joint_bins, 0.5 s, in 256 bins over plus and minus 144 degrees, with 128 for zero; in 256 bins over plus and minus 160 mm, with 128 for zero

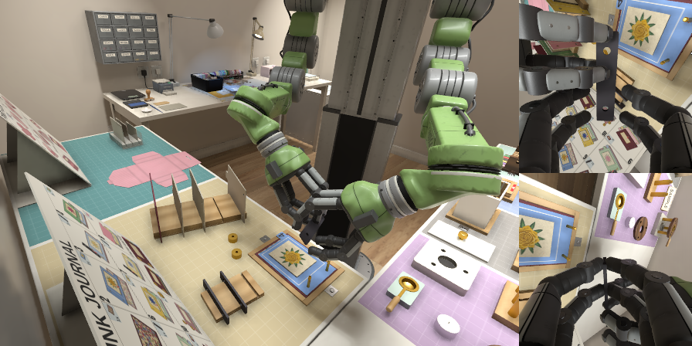R joints -11 -1 53 47 73 -99 -50, 559 70 169, 11 71 -70, -7 71 70, 0, tips 18 -8 146, 18 7 146, -18 7 146, -18 -7 146. L joints 7 15 53 23 81 -110 -64, 618 83 173, 9 -71 -70, 7 71 -70, 36, tips 18 26 147, 18 -26 146, -18 -26 146, -18 26 147. Torso joints 793. Base. Camera 1017 189 518, -76 -42 -49, -51 86 5

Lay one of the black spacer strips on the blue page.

128 128 128 128 128 128 128 0 128 128 128 128 128 128 128 128 128 128 128 128 128 128 128 128 128 128 128 49 128 123 128 128 132 128 128 131 128 128 123 128 128 128 128 128
